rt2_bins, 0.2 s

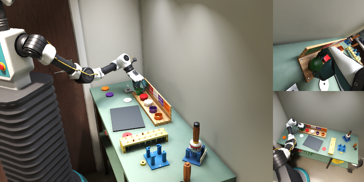R 503 -512 59, 0 0 -100, -18 -98 0, 47, tips 13 16 124, 24 78 125, 7 78 125, -10 43 56, -22 42 51. Base. Camera -948 -1223 873, 79 40 -46, 42 -90 -6

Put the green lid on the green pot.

0 128 128 123 128 128 128 169 128 128 128 128 128 128 128 128 128 128 128 128 128 128 128 128 128 128
